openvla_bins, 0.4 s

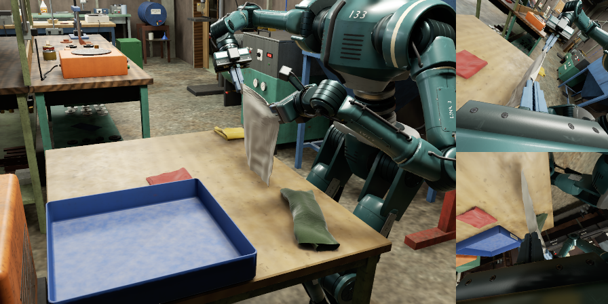R 37 -195 1252, 26 92 -28, 95 -21 22, 2. L 123 -114 1057, -42 0 91, 78 -51 36, 2. Base. Camera 518, 2 -93 -37

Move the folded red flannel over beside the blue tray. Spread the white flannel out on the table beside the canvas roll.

106 151 127 133 149 122 7 106 151 128 125 132 97 7 128 128 128
